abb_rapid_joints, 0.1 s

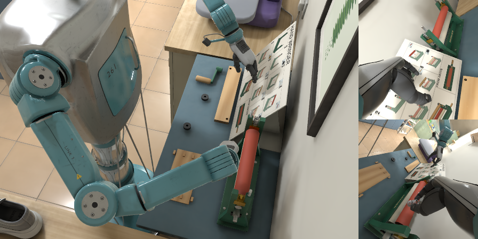R joints 55 39 -51 89 86 -71 -62, 499 -158 232, 24 1 -97, -5 100 0, 5, tips 15 34 124, 15 62 125, 7 45 63. L joints 58 65 -77 113 43 -39 26, 475 254 194, 20 5 -98, -81 57 -14, 43, tips 15 -7 124, 15 -86 126, 6 -43 74. Torso joints 505. Base. Camera 506 -688 1145, -17 57 -80, 96 29 0
T_ROB_R: MoveAbsJ [54.8,38.7,-51.2,88.9,85.6,-70.8,-61.8], vmax, fine, tool0;
T_ROB_R: g_MoveTo 4.7;
T_ROB_R: Set_thumb [14.7,33.8,124.4];
T_ROB_R: Set_index [15.5,61.8,125.3];
T_ROB_R: Set_middle [6.6,45.1,63.4];
T_ROB_L: MoveAbsJ [57.6,64.7,-77.3,113.0,42.7,-39.1,25.8], vmax, fine, tool0;
T_ROB_L: g_MoveTo 42.5;
T_ROB_L: Set_thumb [15.3,-7.3,124.3];
T_ROB_L: Set_index [15.2,-86.2,125.6];
T_ROB_L: Set_middle [6.4,-43.5,74.2];
Set_torso [504.9];
Set_base [0.0,0.0,0.0];

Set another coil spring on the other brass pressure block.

T_ROB_R: MoveAbsJ [59.3,39.2,-48.8,83.3,88.7,-75.1,-64.8], vmax, fine, tool0;
T_ROB_R: g_MoveTo 0.0;
T_ROB_R: Set_thumb [15.7,37.8,123.4];
T_ROB_R: Set_index [15.4,57.7,124.4];
T_ROB_R: Set_middle [6.6,44.1,64.5];
T_ROB_L: MoveAbsJ [47.3,65.6,-74.0,112.5,29.5,-41.0,44.9], vmax, fine, tool0;
T_ROB_L: g_MoveTo 42.1;
T_ROB_L: Set_thumb [15.3,-7.7,124.3];
T_ROB_L: Set_index [15.2,-86.4,125.6];
T_ROB_L: Set_middle [6.4,-43.5,73.5];
